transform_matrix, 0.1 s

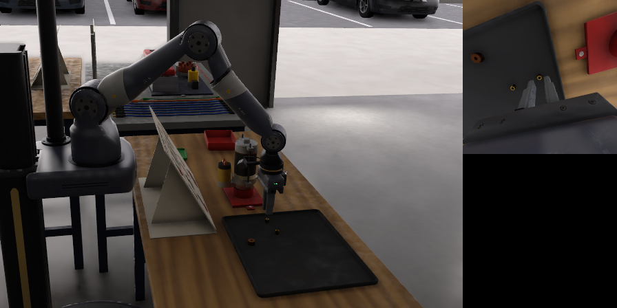R 545 -188 52, -1 1 -100, 2 100 1, 20. Base. Camera 40 -1538 783, 26 90 -36, 97 -26 4
matrix: -1.000 0.023 -0.005 0.545 0.023 1.000 0.005 -0.188 0.005 0.005 -1.000 0.052; gripper: 0.020
base: 0.000 0.000 0.000

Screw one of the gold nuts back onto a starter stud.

matrix: -1.000 0.023 -0.005 0.545 0.023 1.000 0.005 -0.189 0.005 0.005 -1.000 0.038
